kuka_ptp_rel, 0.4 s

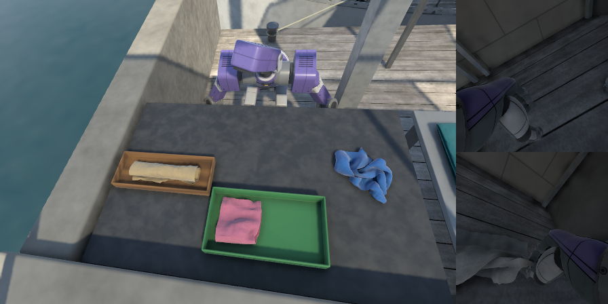R joints 34 30 -39 82 -36 -45 97, 400 -242 111, 4 -2 -100, 91 -41 4, 0, tips 16 44 121, 21 57 125, 4 56 124, -13 53 121. L joints 35 36 -27 94 13 -36 38, 452 223 179, -9 -13 -99, -100 0 9, 39, tips 15 -20 124, 21 -74 125, 4 -74 125, -13 -74 122. Torso joints 7. Base. Camera 1181 40 1647, -51 -16 -85, -14 98 -11

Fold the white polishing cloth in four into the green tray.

R: PTP_REL {A1 -3.54, A2 6.93, A3 0.42, A4 8.86, A5 3.69, A6 0.41, A7 -3.64}
R: SET_index({index_x -0.4, index_y -1.2, index_z -0.6})
R: SET_ring({ring_x 0.0, ring_y -1.4, ring_z 0.0})
L: GRIP(39.3)
